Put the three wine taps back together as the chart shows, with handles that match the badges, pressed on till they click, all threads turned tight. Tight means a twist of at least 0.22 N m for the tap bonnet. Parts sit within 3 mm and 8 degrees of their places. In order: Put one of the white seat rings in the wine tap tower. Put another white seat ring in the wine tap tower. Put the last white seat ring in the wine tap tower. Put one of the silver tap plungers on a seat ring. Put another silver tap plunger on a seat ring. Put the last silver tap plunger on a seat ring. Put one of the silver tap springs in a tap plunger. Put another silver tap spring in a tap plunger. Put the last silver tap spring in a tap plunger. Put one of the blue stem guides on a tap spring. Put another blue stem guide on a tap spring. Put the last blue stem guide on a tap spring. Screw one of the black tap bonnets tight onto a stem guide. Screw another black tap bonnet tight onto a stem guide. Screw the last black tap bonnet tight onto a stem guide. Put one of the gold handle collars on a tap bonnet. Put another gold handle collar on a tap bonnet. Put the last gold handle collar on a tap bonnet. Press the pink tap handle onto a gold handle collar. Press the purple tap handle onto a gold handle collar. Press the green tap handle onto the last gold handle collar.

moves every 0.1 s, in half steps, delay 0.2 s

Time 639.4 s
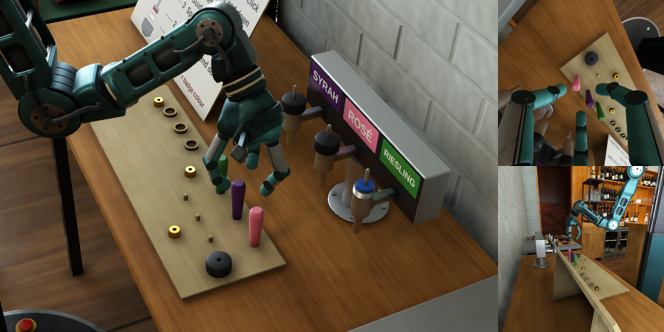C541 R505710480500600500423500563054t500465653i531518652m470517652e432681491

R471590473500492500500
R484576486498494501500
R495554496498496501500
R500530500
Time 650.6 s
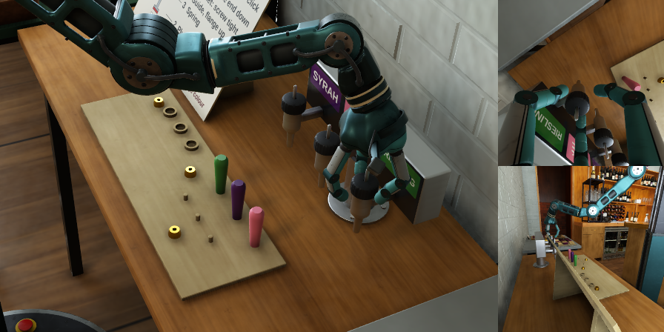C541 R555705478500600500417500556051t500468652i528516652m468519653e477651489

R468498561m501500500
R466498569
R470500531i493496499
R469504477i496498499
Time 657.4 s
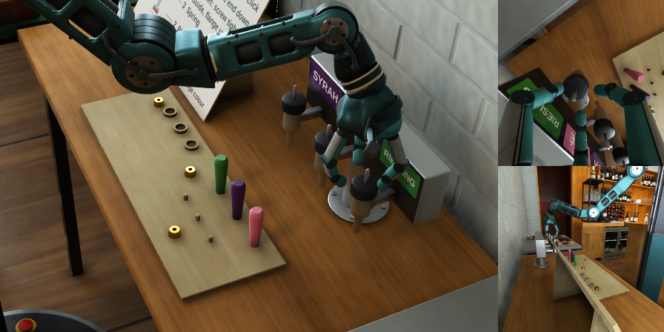C541 R549705482501600500417501556054t500460654i528516652m471516652e467662490

R570496505500474500500t500501500
R579498509499468498500t500499501
R526504512500464500500m505497499
R466502517502464499500t500499500
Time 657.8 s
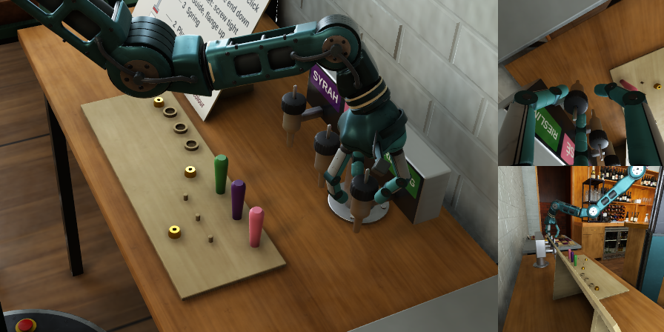C541 R555705479500600500410500544051t500468652i529517652m468518653e476653488

R458502520502476499500t500497500
R479498511
R497498507498498501500
Rm499500500
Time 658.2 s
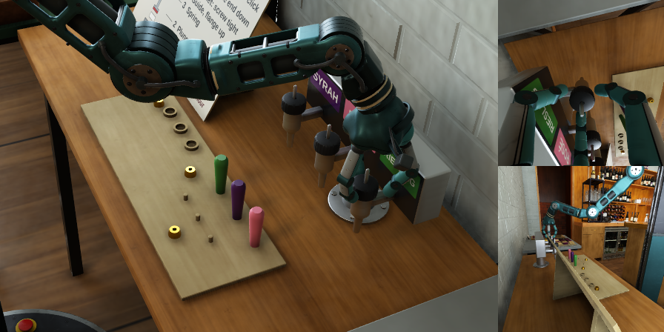C541 R552705481501600500403500526050t500467653i529517652m472516652e470659488

Rt500503500i498499500m502499500
Rt500509500i493496500m507496500
Rt500504499i495497499m505497499
Rt500515494i480489491m519489492
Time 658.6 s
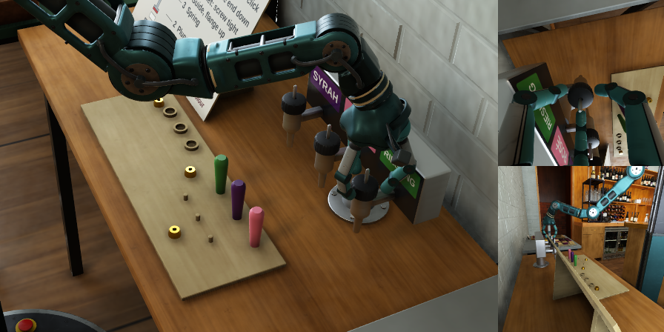C541 R553705482500600500403500525048t500468653i528516652m472516652e470659489

Rt500527486i468482479m531482480
Rt500536479i461478469m538478470
R500500500502502499500t500534481i462478471m537479472
R500500500502518499500m536479472
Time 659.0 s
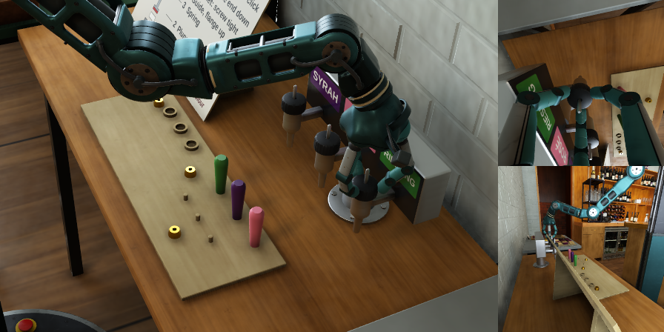C541 R552705482500600500403500525034t500473651i521512650m480512650e470659489

R500500500500536500500
R501500502498544501500
R500500500500546500500
R500500500500546500500
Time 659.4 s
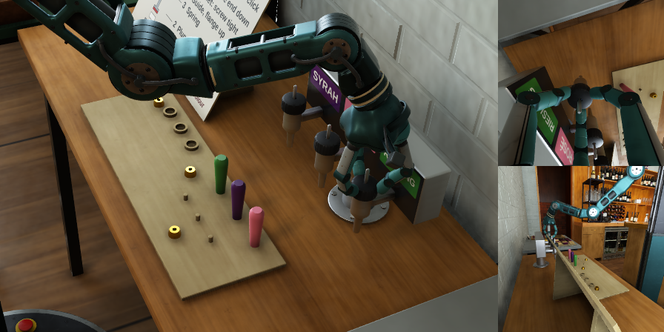C541 R552705482500600500409500541033t500473651i521512650m480512650e471658490

R500500500500548500500
R500500500500548500500
R500500500500544500500
R500500500500530500500
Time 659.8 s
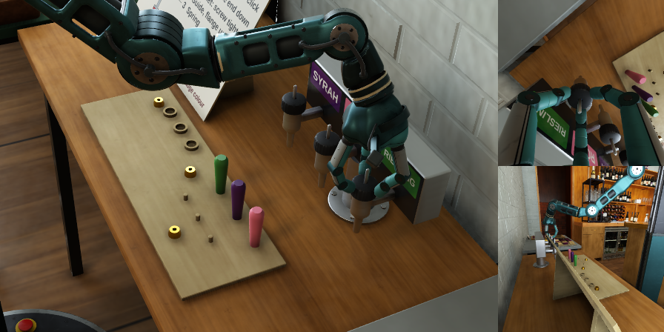C541 R552705482501600500427500568033t500473651i521512650m480512650e474655492

hold
hold
hold
hold
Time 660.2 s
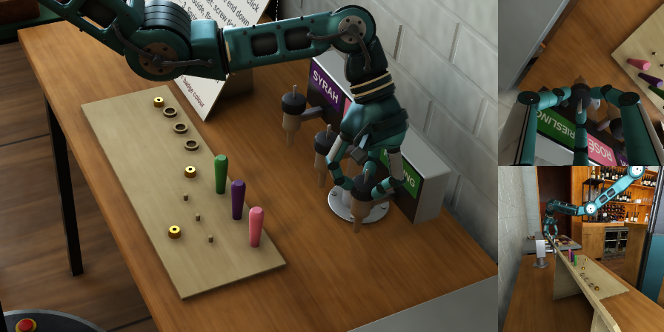C541 R553705482501600500438501578033t500473651i521512650m480512650e475653493

hold
R502502499
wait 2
Rt500526487i470482481m529483481
R501500497t500509496i489493495m511494495
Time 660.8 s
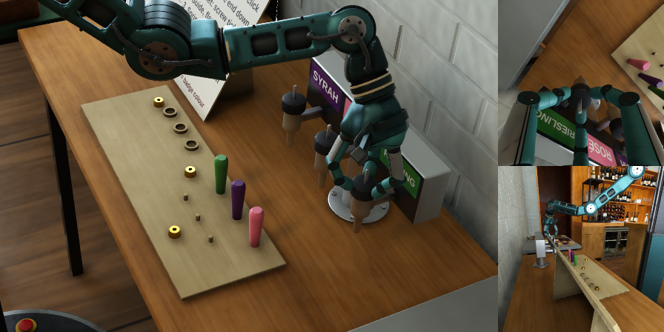C541 R553705482501600500437501578033t500473651i521512650m480512650e476653493

Rt500499500i500500501m500500501
R502496499t500499500i501500500m499500500
R502480499t500498500i501501500m499500500
R502466499t500498500i501501499m499500499
R500470500
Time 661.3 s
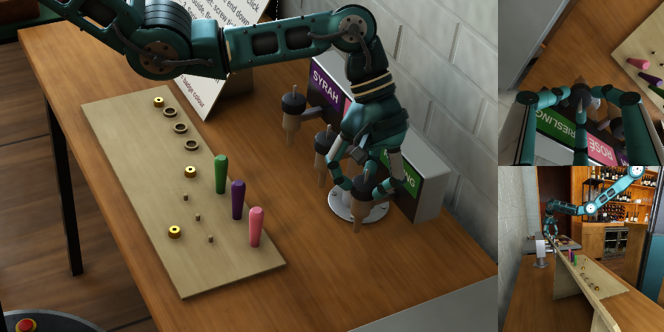C541 R553704482501600500439500579039t500471651i523514651m477513651e476653493

Rt500498500i503502500m496502500
Rt500498501i504502501m495503501
Rt500498501i504502502
R497500499t500500501i500500502m500500502
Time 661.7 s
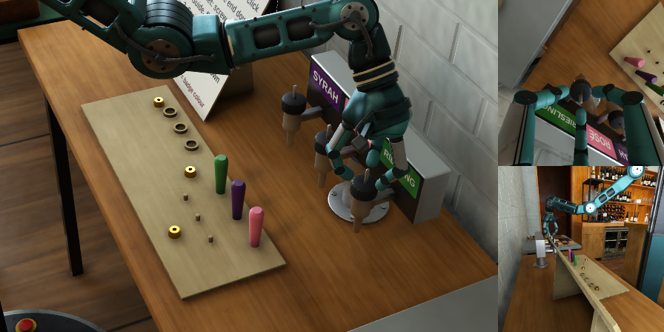C541 R553700482501600500439500579044t500469651i526515651m474515651e476652493

R476496499501496502500t500504500i497498501m502499501
R450494499501490502500m503498501
R423496509500482500500t500504500i495497500m504498500
R405502523500478500500t500504500m504497500
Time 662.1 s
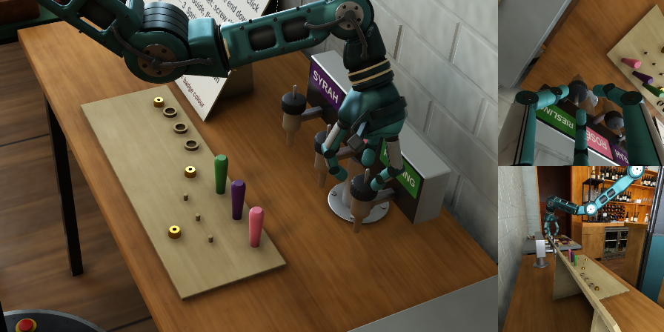C541 R548699482500600500437500577042t500471652i525514653m474515652e472657493

R401508537500476500500t500500501i498499499m502499499
R404512547500476500500t500509497i487493494m513493495
R410516555499476503500t500502500i499500500m501499500
R413520560499476503500t500509497i490494496m510494496
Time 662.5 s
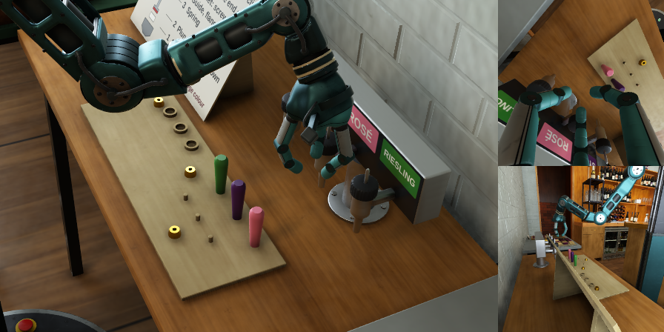C541 R528700489501600500425501566031t500475652i519511651m480512651e454671495

R417522563501476502500t500497502i505503503m495503503
R419524566501476502500i505503502m496502502
R423526568501476502500
R426530571501476502500
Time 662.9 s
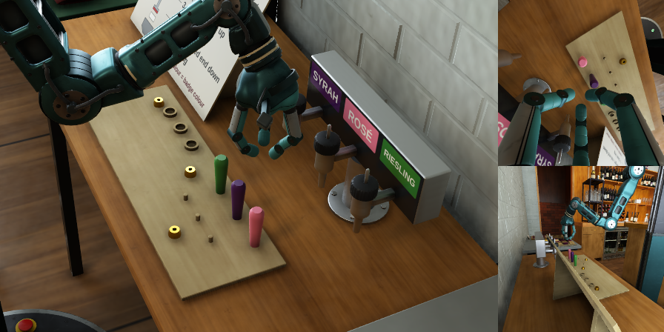C541 R510705502501600500414501551027t500477652i518510652m482511652e438678497

R429536571501476502500
R434540571500476500500
R437548569500478500500
R442556565501478502500
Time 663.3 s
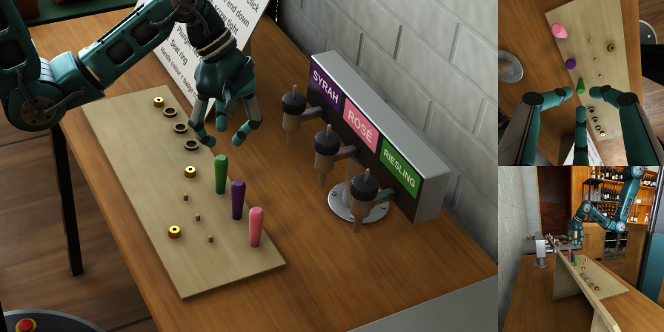C541 R495712517501600499406501535032t500475653i521512652m480512652e424682497

R453570556501476502500
R466580543501478502500
R482572523503484501500
R494554509503490501500
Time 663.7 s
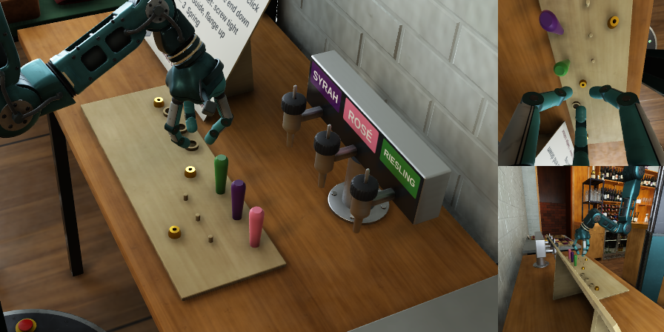C541 R485726529500600499402500519032t500475653i521512652m480512652e416683495

R498530501
R500512500
hold
hold
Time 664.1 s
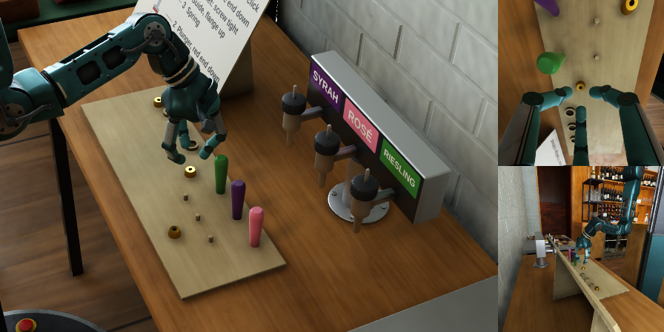C541 R484734530500600500401500515032t500475653i521512652m480512652e414683493

R502500499
hold
R500504500
R500520500
R500538500
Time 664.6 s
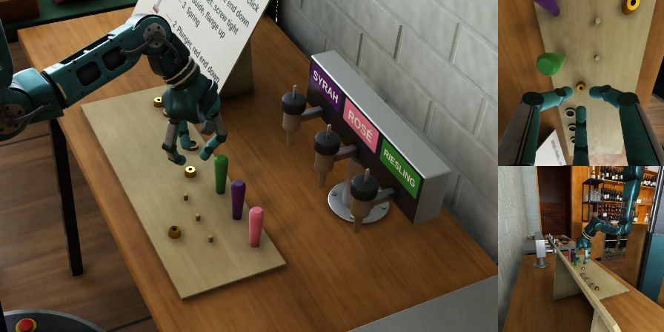C541 R484734530500600500401500515032t500475653i521512652m480512652e414683493

R500544500
R500538500
R500526500
R500516500
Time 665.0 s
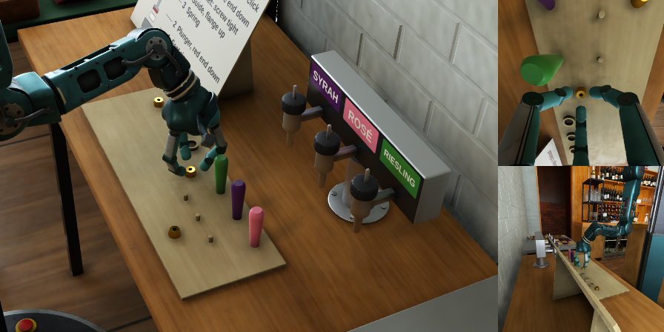C541 R484742530499600500401499515032t500475653i521512652m480512652e414683493

R500508500
hold
hold
Rt500505500i495497500m504498500
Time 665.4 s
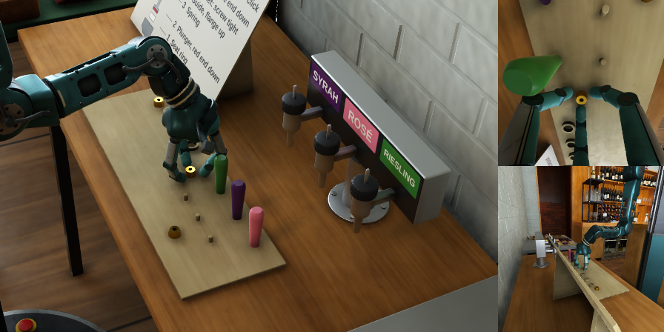C541 R484744530500600500401500515032t500476653i521512652m480512652e414683493

Ri491495500
Rt500506500i496497500m504497500
Rt500507499i495497500m504497500
R497504499t500507499m504497500
Rt500504498i496498498m503498498
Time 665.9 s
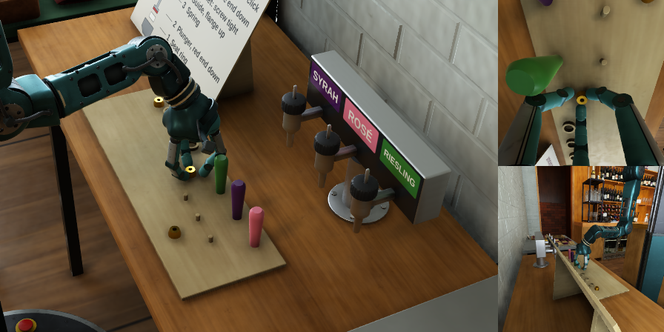C541 R484744530500600500401500515022t500479653i515509653m483510653e414683493

R498504501500500500500t500504497i492496496m507496496
hold
Rt500504498i493496497
Rt500505499i492495497m507496498
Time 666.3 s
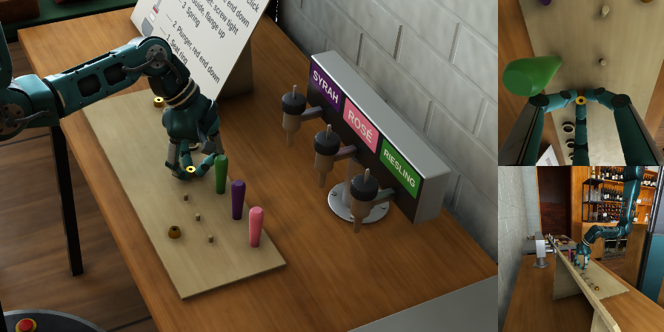C541 R484745530500600500401500515015t500484651i513508652m486508652e414683493

Rt500506498i491495496m508495496
Ri490494496m509495496
R500502500t500507497i489494495m510494495
R500488500t500508497i488493494
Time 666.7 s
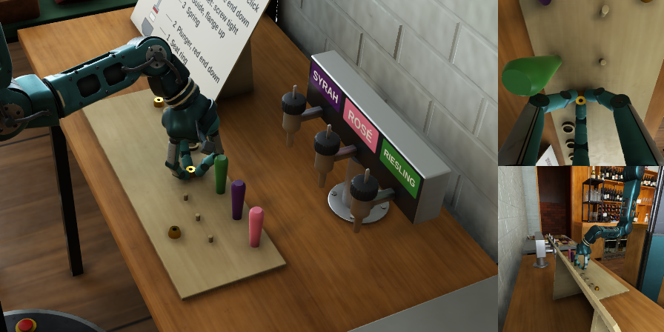C541 R484745530500600500401500515014t500485652i513507652m486508652e414683493

R501464502500504500500t500509496i487492493m512493494
R508436502500508500500
R517414501500514500500
R532404501500518500500
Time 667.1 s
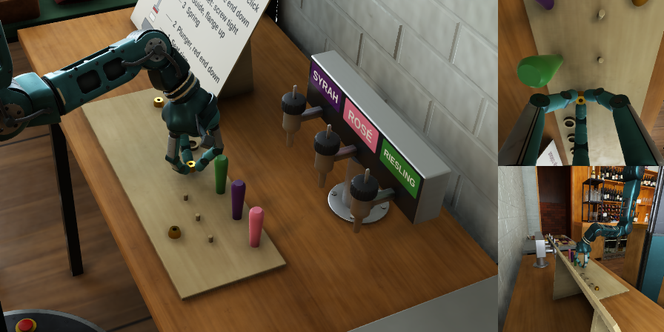C541 R485738531500600500402500518013t500485652i512507652m487508652e415683494

R544406503498518501500
R555412505498518501500
R564416507500518500500
R568420506500520500500
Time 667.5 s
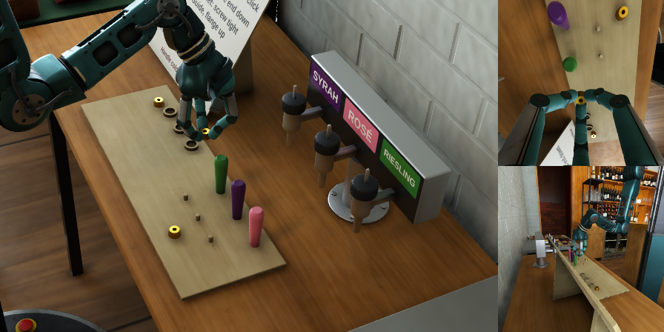C541 R493718531500600500405500531013t500485652i512507652m487508652e425681501

R570422505500520500500
R574426505498518501500
R577430505498518501500
R583436507500518500500
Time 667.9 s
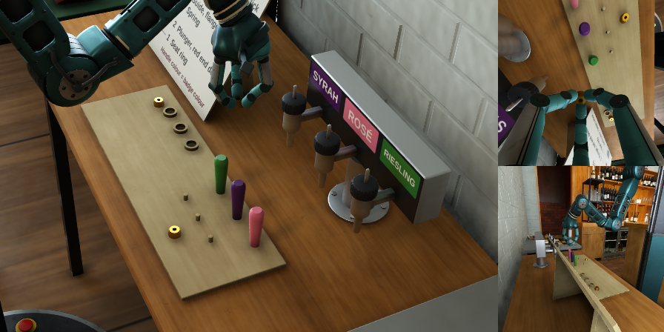C541 R508701532500600500410500544013t500485652i512507652m487508652e442675510

R585442507502518499500
R571464504500516500500
R547496503499510498500
R523516502
